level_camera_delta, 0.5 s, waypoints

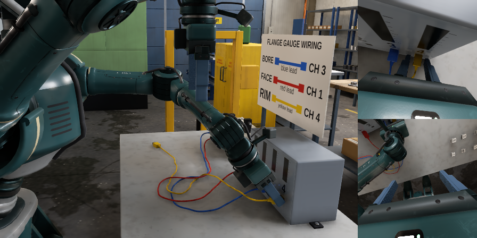R 36 110 635, 0 100 0, 7 0 -100, 110. L 234 385 720, 60 79 9, 17 -1 -99, 36. Base. Camera 440, 0 26 97, 100 -1 0

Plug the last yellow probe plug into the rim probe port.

R500500500 L492484499500499500500 B500500500
